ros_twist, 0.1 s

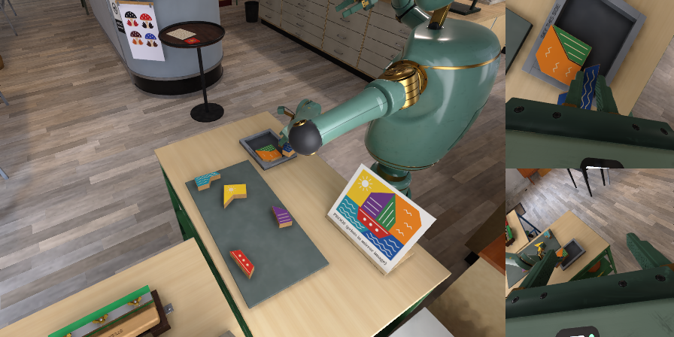R 417 -129 479, 65 57 -50, 61 -79 -12, 110. L 402 265 77, 46 -3 -89, -9 -100 -1, 20. Base. Camera -83 1096 849, 44 -56 -70, -79 -61 -1

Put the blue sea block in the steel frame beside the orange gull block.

right_twist: {linear: {x: 0.000, y: 0.000, z: 0.000}, angular: {x: 0.00, y: 0.00, z: 0.00}}
right_gripper: {position: 0.110}
left_twist: {linear: {x: 0.062, y: -0.081, z: -0.015}, angular: {x: 0.02, y: -0.21, z: -0.73}}
left_gripper: {position: 0.014}
cmd_vel: {linear: {x: 0.000, y: 0.000}, angular: {z: 0.00}}
